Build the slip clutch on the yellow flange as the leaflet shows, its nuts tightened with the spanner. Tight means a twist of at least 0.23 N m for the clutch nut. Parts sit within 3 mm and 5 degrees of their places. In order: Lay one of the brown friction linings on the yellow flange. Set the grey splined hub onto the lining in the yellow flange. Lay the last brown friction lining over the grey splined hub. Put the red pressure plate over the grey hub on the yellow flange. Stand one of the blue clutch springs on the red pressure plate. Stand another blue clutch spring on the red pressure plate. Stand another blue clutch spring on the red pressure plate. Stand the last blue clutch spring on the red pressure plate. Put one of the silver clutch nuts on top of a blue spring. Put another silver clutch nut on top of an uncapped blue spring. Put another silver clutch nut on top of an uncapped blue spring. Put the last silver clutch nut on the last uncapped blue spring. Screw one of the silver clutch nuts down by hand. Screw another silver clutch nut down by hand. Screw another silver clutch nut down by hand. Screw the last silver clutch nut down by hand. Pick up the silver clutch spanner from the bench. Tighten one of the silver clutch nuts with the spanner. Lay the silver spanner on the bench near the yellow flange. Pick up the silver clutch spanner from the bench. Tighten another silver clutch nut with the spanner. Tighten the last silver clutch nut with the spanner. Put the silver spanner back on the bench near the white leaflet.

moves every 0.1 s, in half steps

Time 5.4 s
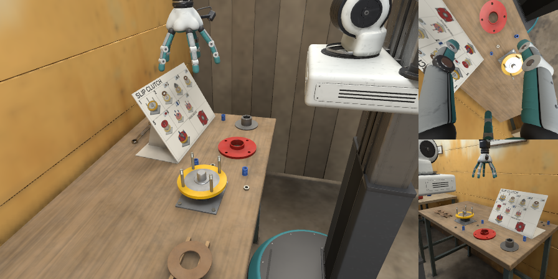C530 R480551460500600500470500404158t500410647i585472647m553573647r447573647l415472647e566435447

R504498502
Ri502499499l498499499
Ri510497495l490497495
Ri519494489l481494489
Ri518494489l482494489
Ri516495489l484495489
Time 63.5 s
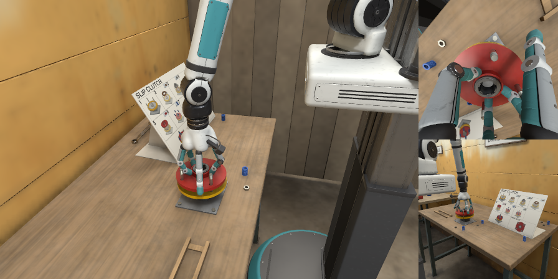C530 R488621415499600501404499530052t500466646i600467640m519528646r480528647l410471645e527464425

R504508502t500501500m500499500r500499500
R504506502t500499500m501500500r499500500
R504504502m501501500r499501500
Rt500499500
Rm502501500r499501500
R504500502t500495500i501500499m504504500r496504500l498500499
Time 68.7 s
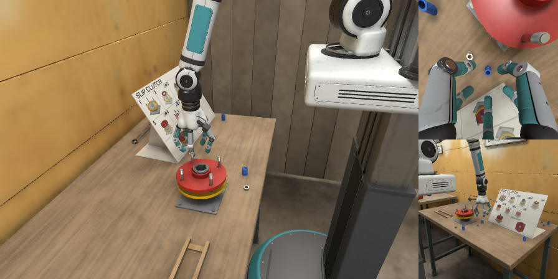C530 R481625454500600500408500539067t500451647i537488647m522530647r478530647l464489647e521469450

R504502502t500511500i488504500m493490500r507490500l512504500
R504508502t500511500i489503500m493491500r507491500l510503500
R502512501t500512500i495501500m497496500r503496500l504501500
R502514501t500512500i495501500m497497500r503497500l504501500
R504514502t500511500
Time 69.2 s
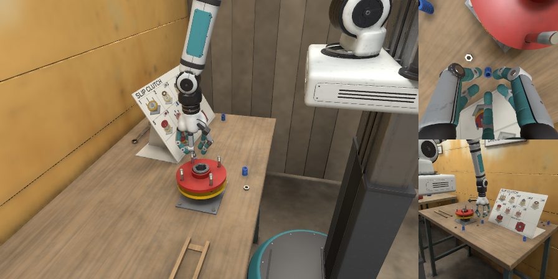C530 R481628454500600500408500539040t500469647i526491647m515522647r484521647l474492647e520471450

R504514502t500503499i493503498m496494498r505494498l507502498
R504514502t500511495i481506491m489484491r511484491l519506491
R502514501t500502500i500501500m501500500r499500500l500499500
R502512501t500505499i496501498m497497498r502497498l504501498
R504514502t500498502i510497504m506508504r494509504l490497504
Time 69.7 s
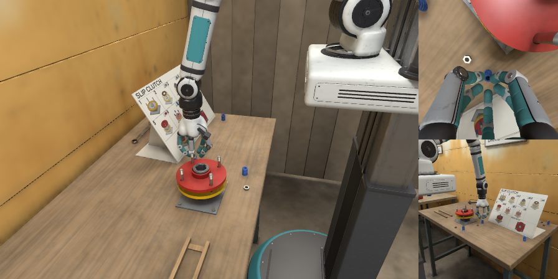C530 R481632454500600500408500539024t500477645i517494644m511515644r489515644l483494644e518474450

R504514502t500499501
R502514501
R502512501t500499501
R502514501
R502514501
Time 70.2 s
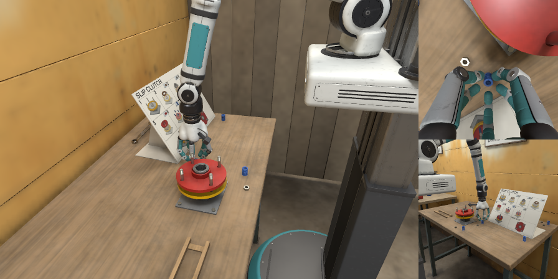C530 R481637454500600500408500539033t500475647i523493646m514520646r486520646l477492646e516478450

R502514501
R504512502
R504512502
R502510501
hold
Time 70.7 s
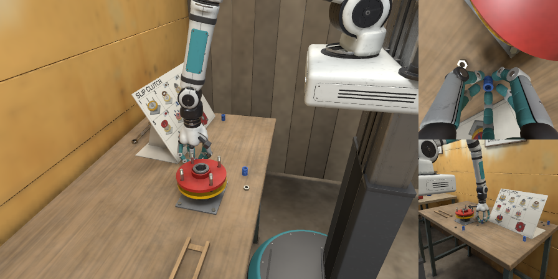C530 R481640454500600500408500539033t500475647i523492646m514520646r486520646l477492646e514481451

hold
hold
R504498502t500504500i498501501m498498501r501498501l502501501
Rt500505500i496501501m498497501r502497501l504501501
Rt500505500m497496500r502496500l504501500
Rt500505500i494502500m496495500r503495500l506502500
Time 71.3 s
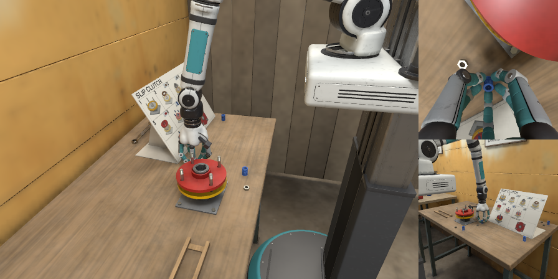C530 R481640454500600500408500539026t500480647i520493647m512517647r487518647l480493647e514481451

Rt500505500i494502500m496495500r504495500l506502500
Rt500505500i494502499m497496500r503496500
Rt500505500i494502499m496495499r504495499l506502499
Rt500501499i494502499m499499499r504495499l506502499
Rt500502499i498501499m498498499r502498499l502501499
Rt500505497i494502496m496494496r504494496l506502496
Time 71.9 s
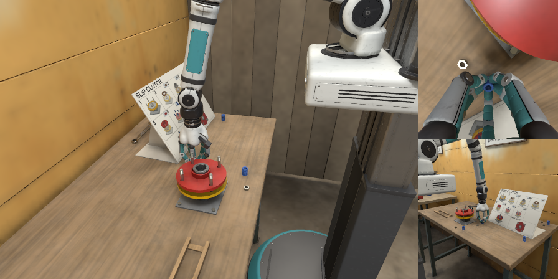C530 R481640454500600500408500539017t500484647i515495648m510514647r490513648l485495648e514481451

R502498501t500506497i493502495m495493495
R502496501m495493496r504494496l506502496
R502492501m496494497
R502488501
R502482501
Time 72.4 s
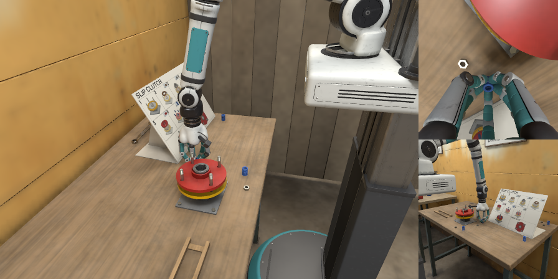C530 R481639454500600500408500539015t500485647i514495646m509513647r490513647l485495646e515480450

R504476502
R504470500
R508462498
R516452488
R525444479
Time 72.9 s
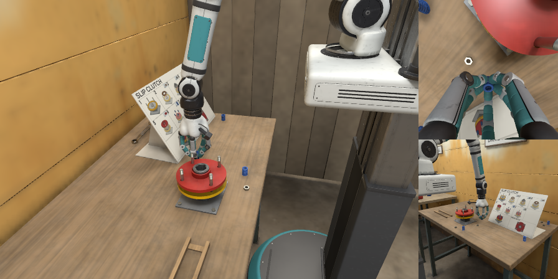C530 R482630453500600500408500540015t500485647i514495646m509513647r490513647l485495646e519472449

R531436467
R531428455
R522424446498502499500
R507426440
R491438441
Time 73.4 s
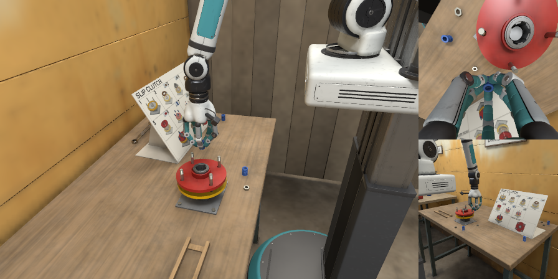C530 R488611440500600500408500540015t500485647i514495646m509513647r490513647l485495646e531456441

R477456446
R470474459500502500500
R471490470t500505498i494503497m497493496r504494496
R480498482
R492500493
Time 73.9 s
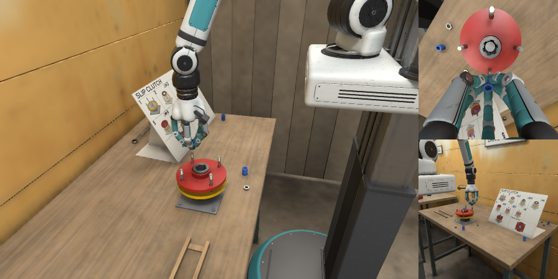C530 R481605429500600500409500541015t500484647i515495647m509512647r491513647l485495646e533455435

hold
R504498502
hold
hold
R502508501
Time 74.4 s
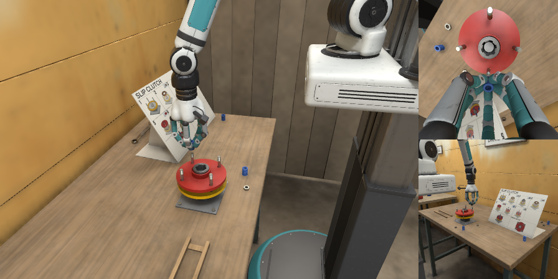C530 R481606429500600500409500541015t500484647i515495647m509512647r491513647l486495646e533455435

R502518501l506501498
R502518501
R502516501
R502518501
R504522502
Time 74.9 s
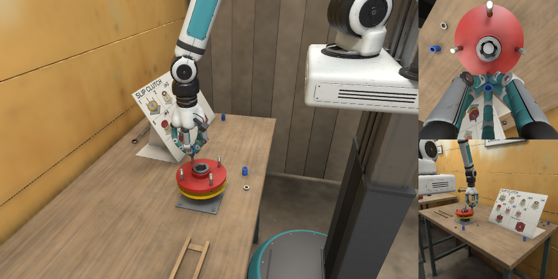C530 R481612429500600500409500541015t500484647i515495647m509512647r491513647l486495647e529459435

R504528502
R502532501
R502528501
R504518502
R504508502
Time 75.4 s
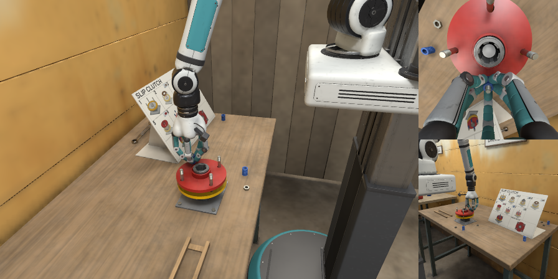C530 R481619429500600500409500541015t500484647i515495647m509512647r491513647l486495647e525464434

hold
hold
Ri494503497m497495497r503495497l505501497
Rt500502499i498501499m499498499r501498499l502501499
Rt500499500i501500500m501500500r500501500l499500500
hold
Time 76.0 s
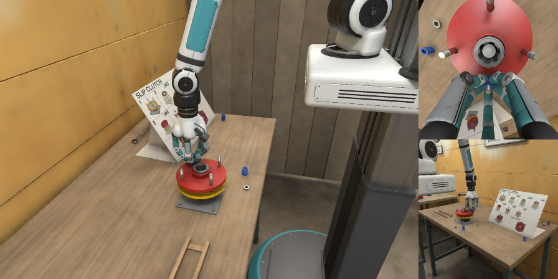C530 R481619429500600500409500541017t500483647i516495647m510513647r490514647l485495647e525464434

Rt500499500i501500500m500501500r500501500
Rt500499500m500501500r499501500l499499500
Rt500497500i502499500m501502500r498502500l498499500
Rt500494500i505498500m504504500r496504500l494498500
Ri505498500
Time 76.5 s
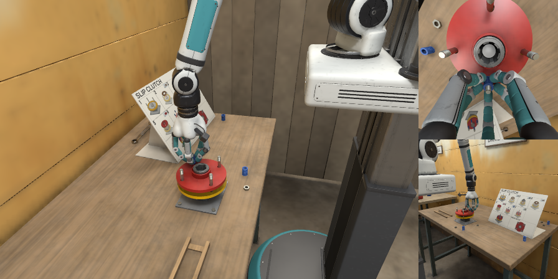C530 R481619429500600500409500541025t500479647i519494647m512516647r488517647l481494647e525464434

Rm503504500r498503500
Rl498500500
hold
hold
hold
R502482501t500499500i502500500m500501500r499501500l498499500
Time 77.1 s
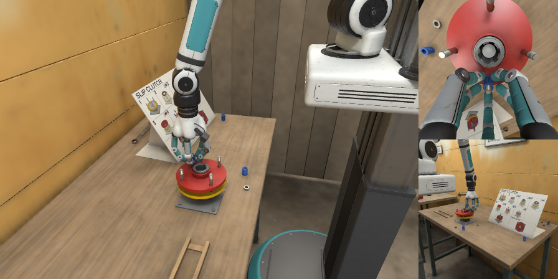C530 R481619429500600500409500541031t500477647i521493647m514519647r486519647l479493647e525464434

R503464504m501501500
R506448515
R511444531r499501500
R517452561
R525468588t500499499
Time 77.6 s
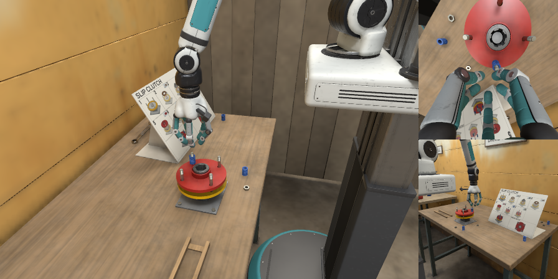C530 R483606439500600500409500541033t500476647i523493647m515520647r485520647l477492647e532455439

R528484604
R529494607
R529500607
R531506607
R531508607
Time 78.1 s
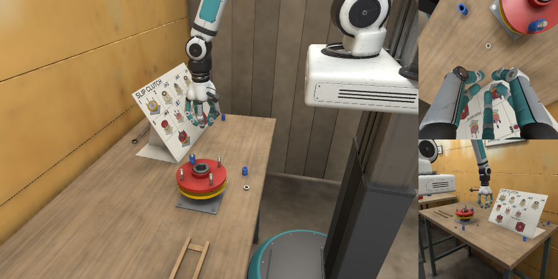C530 R490606468500600499409500541034t500475646i523493647m515520647r485520647l477492647e536453455

R529510607
R529512607502502501500
R529516607
R530518605
R528518604
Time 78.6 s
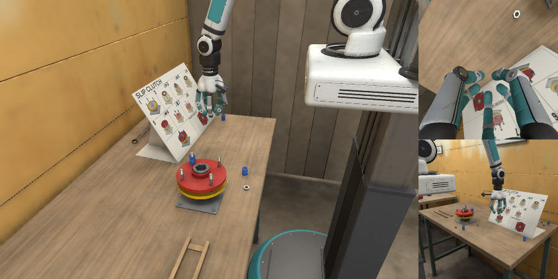C530 R497610496499600499409500542034t500475646i523493647m515520647r485520647l477492647e538457472

R528518604501502498500
R528520604
R528522604
R528524604
R529526602
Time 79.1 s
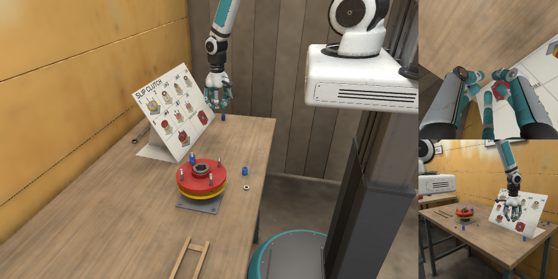C530 R504617525500600499409501542034t500475646i523493647m515520647r485520647l477492647e541465489

R526526598
R525526588
R521524575
R516522554
R511520538
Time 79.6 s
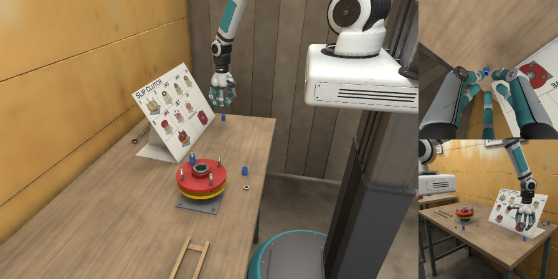C530 R509624546500600499409501542034t500475646i523493647m515520647r485520647l477492647e545475502

R507512517
hold
hold
hold
R500498500
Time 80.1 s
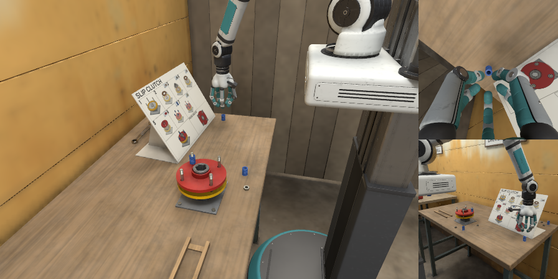C530 R509625547500600500409500542034t500475646i523493647m515520647r485520647l477492647e545477503

hold
R501504498
R502514496
R501528498
R501538498
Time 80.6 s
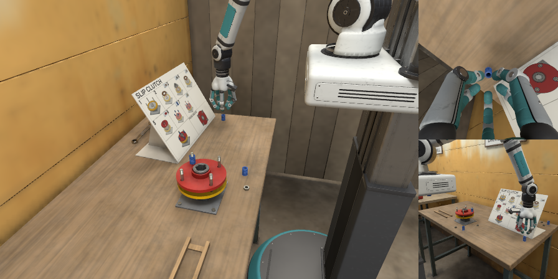C530 R509630547500600500409501543034t500475646i523493647m515520647r485520647l477492647e544480504

R499542497
R499542497
R501538498
R503530499
R503518499
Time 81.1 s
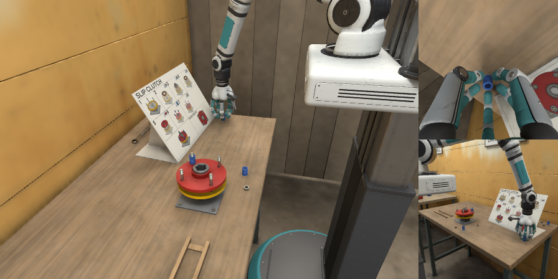C530 R509640547500600500409501542034t500475646i523493647m515520647r485520647l477492647e541489507

hold
R501500498
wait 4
R502498496
hold
hold
hold
Rt500503500i495501499m497496499r503497499l504502499
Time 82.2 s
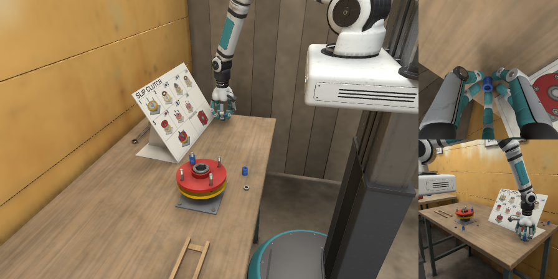C530 R509641547500600500409500543034t500475646i523493647m515520647r485520647l477492647e541490507

Rt500504500i494502499m496495499r503496499l506502499
Rt500504501r503496500
Rt500504500i495502500m497496500r502496500l505501500
Rt500505500i496501500m497496500r502497500l504501500
Rt500506500i496501500r503496500l504501500
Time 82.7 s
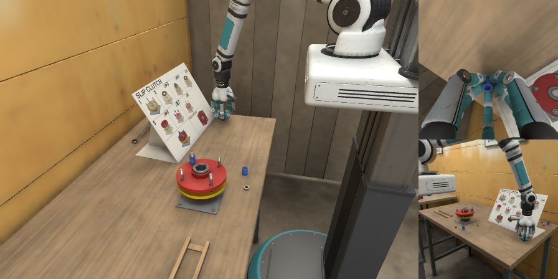C530 R509641547500600500409500543021t500481647i516495647m511514647r489515646l483494647e541490507

Rt500505500i495501500m497496500r503496500l505502500
Rt500505500i499500500m497496500r503496500l500501500
Rt500502499i498501499m499499499r501499499l502501499
Rt500505497i493502496m496495496r504495496l507502496
R501498498i492502496l508502496
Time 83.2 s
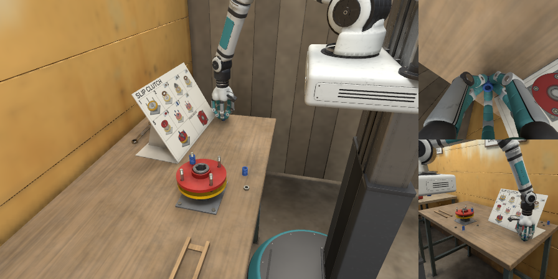C530 R509641547500600500409500543016t500484647i515495647m509512647r490513647l484495647e541489507

R501494498
R501490498
R503488499
R503484499
R501476498
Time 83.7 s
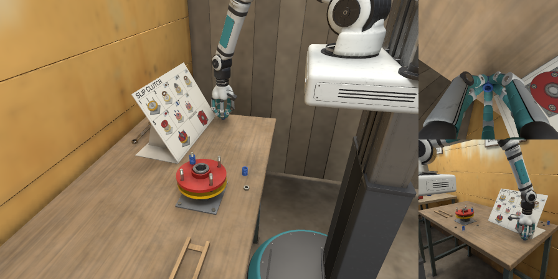C530 R509638547500600500409500543015t500484647i515495647m509512646r490513646l485495647e542488507

R500468496
R501460489
R501454473
R497450451
R496452427
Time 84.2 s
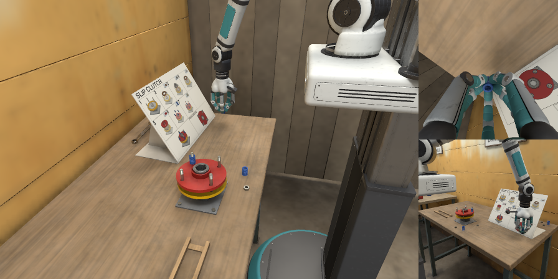C530 R509628541500600500409500543015t500484647i515495647m509512646r490513646l485495647e543477502

R494454410
R494458401
R494462397
R494468397
R494470397l508500496
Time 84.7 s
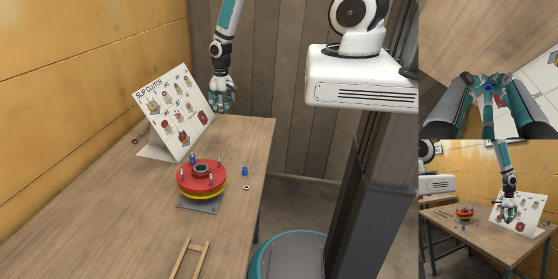C530 R507617515500600500410500543015t500484647i515495647m509512646r490513646l485495647e541463486

R494472397
R495472395
R495474395499498502500
R495476395
R495478395
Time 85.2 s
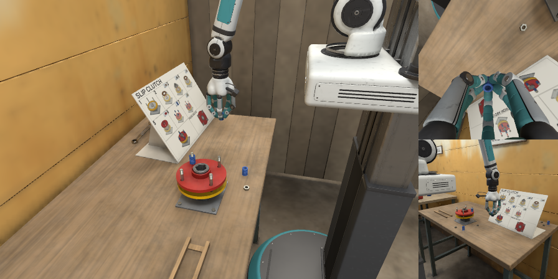C530 R505610486500600501409499542015t500484647i515495647m509512646r491513646l485495647e541453469

R494480397
R495482395498498499500
R495482395
R495484395
R494486394
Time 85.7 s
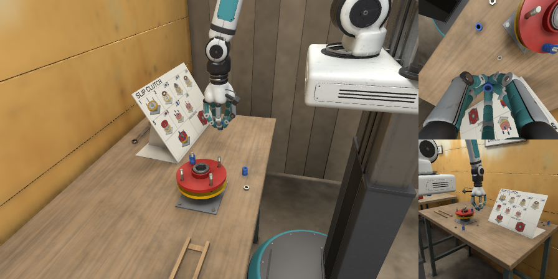C530 R504606457500600501409500541015t500484647i515495647m509512646r491513646l485495647e541448451

R494488394m497495497r503496498l507502497
R494492397
R495496404
R495498413
R497504430
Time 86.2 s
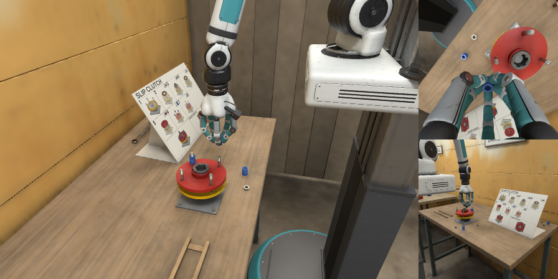C530 R502604430500600501409500541015t500484647i515495647m509512646r490513646l485495647e542448435

R498508449
R500508470
R501504489
hold
hold
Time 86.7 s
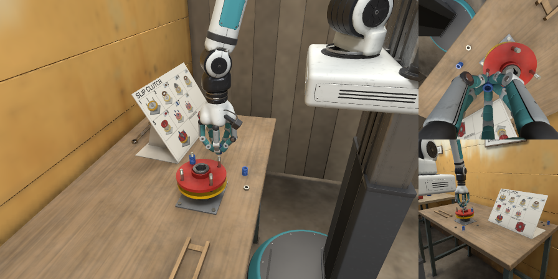C530 R502606422500600500409500541015t500484647i515495647m509512646r490513646l485495647e541449431

hold
R502498501
hold
R503498504
hold
hold
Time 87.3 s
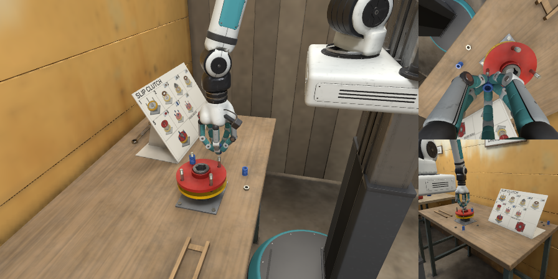C530 R502606422500600500409500541015t500484647i515495647m509512646r490513646l485495647e541449431

hold
R504508502m497496497l508501496
R504518502
R502518501
R502516501
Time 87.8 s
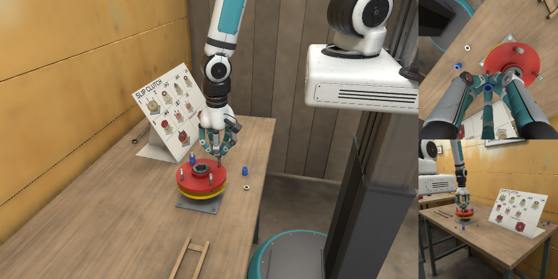C530 R501609422500600500409500541015t500484647i515495647m509512646r490513646l485495647e538451430

R504518502
R505524503
R505534503
R505538503
R502532501i494504496m495493496r504496497l506500497
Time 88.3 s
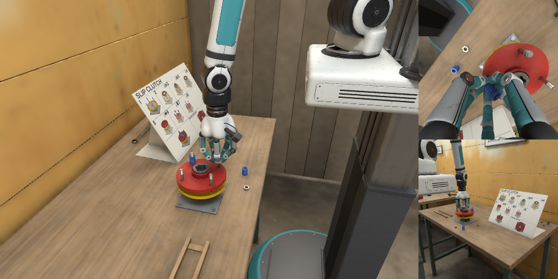C530 R502617422500600500409500541011t500487645i512495646m508511646r491511646l489495645e533456429

R502522501t500502499i494505496m495493496r505496497l502500499
R502508501i498502498m498498499r501499499l502502499
Ri498501499m499498499r501499499
Ri499500500m500500501r500501500l501503499
Rr500499500l501502499
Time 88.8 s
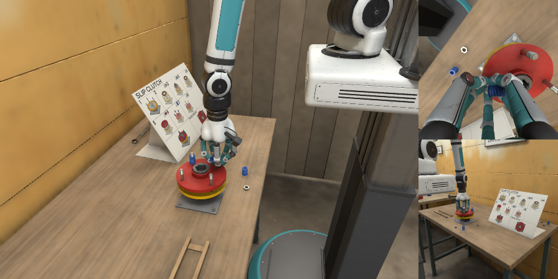C530 R502619422500600500409500541008t500488645i511496645m507509645r493510644l488496645e531459429

Rm500499500
Rr501499500l502501499
hold
hold
R502496501
R502492501
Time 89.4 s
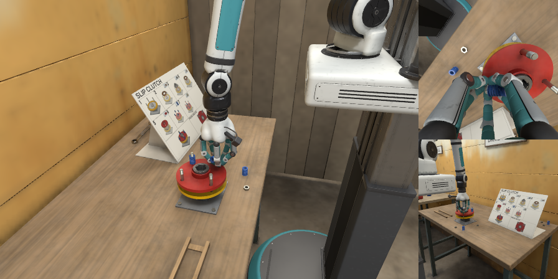C530 R502619422500600500409500541008t500487645i511496645m507509645r492510645l488496645e531459429

R502488501i499501499
R502486501r501500500l502501499
R502486501i499501500m500500499
R502484501t500501500
R504482502l502500499
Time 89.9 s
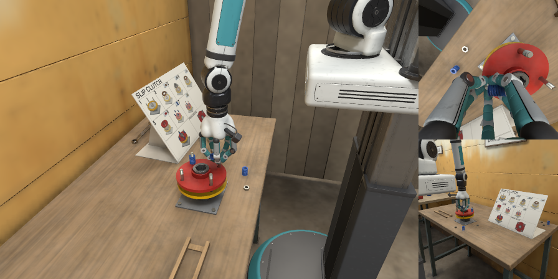C530 R502616422500600500409500541009t500487645i512496646m507510645r492510645l487496646e533456429

R504482502m500499500
R502482501l502501500
R502482501m499499500
R504484502l501501500
R504486502
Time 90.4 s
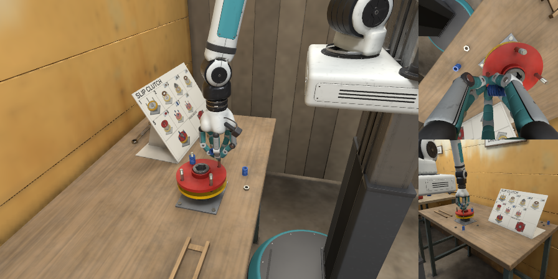C530 R502611422500600500409500541009t500488646i512496646m507510645r493510645l488496646e536453430

R504490502
hold
R502498501
hold
R504498502
hold
hold
R502498501
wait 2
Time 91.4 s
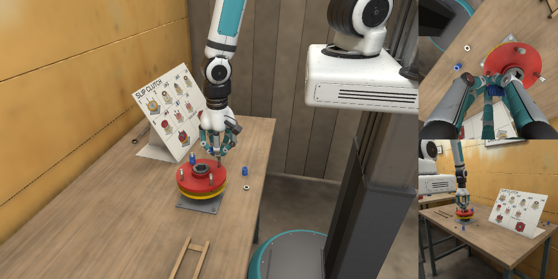C530 R502610422500600500409500541009t500488646i512496646m507510645r493510645l488496646e537452430

hold
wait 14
R504486502500502500500
R503474506500504500500
R504466518500508500500
R507466533500514500500
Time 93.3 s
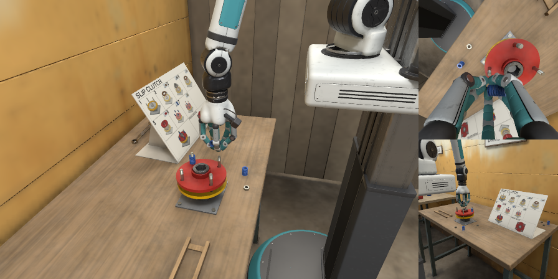C530 R502605425500600500411500545009t500488646i512496646m507510645r493510645l488496646e540449432

R507474554500520500500
R511488572500524500500
R513502582500528500500
R512512586500530500500
R512520584502530501500
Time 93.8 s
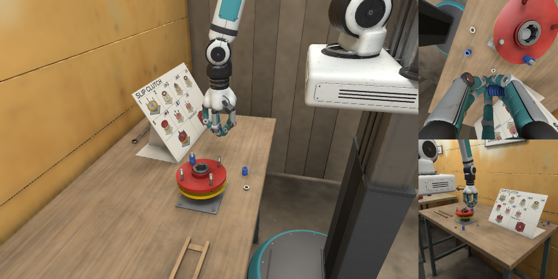C530 R504605445500600499425501566009t500488646i512496646m507510645r493510645l488496646e542447443

R512526579502532501500
R511528576500532500500
R509530575502532501500
R513534573502532501500
R513538573502532501500
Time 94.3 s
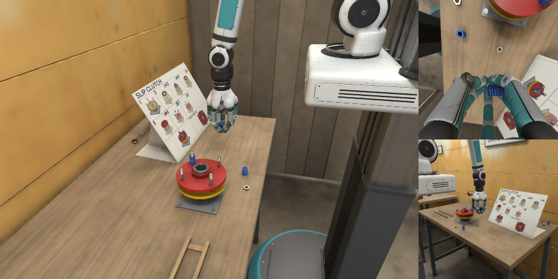C530 R506614466500600500448500586009t500488646i512496646m507510645r493510645l488496646e537453457

R510542574500532500500
R511548572500532500500
R510552569502530501500
R510554562502526501500
R508554548502522501500
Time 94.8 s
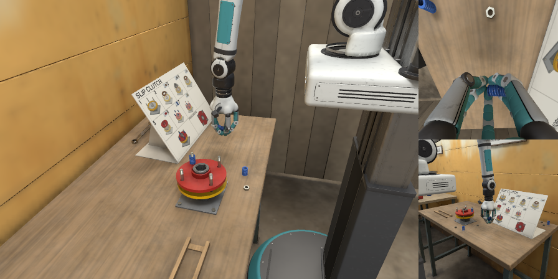C530 R508628484500600499474500596009t500488646i512496646m507510645r493510645l488496646e531465473

R507552533500518500500
R504544518500512500500
R503534506501506498500
R502524501500502491500
R500518500498500483500
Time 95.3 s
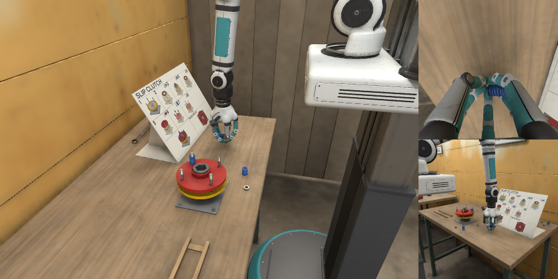C530 R509638487505600499481502598009t500488646i512496646m507510645r493510645l488496646e525476478

R497512501497500476500
R497510501497500469500
R497506501496500466500
R500504500495500468500
R502502501496500473500
